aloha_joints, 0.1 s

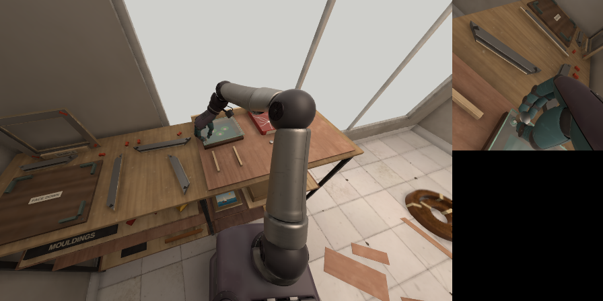R joints 3 43 28 70 19 74 -100, 545 224 83, 0 0 -100, -38 92 0, 11, tips 15 34 124, 24 61 125, 6 60 125, -10 43 56, -22 42 51. Torso joints 588. Base. Camera 19 150 609, 64 -3 -77, -5 -100 0
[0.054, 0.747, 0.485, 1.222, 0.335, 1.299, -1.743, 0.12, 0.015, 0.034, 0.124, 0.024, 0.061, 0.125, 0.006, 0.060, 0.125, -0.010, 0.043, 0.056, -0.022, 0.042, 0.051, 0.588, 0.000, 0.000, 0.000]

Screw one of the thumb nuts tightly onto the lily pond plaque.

[0.058, 0.753, 0.485, 1.239, 0.334, 1.278, -1.755, 0.00, 0.017, 0.051, 0.118, 0.022, 0.052, 0.122, 0.006, 0.053, 0.122, -0.010, 0.043, 0.056, -0.021, 0.041, 0.052, 0.588, 0.000, 0.000, 0.000]
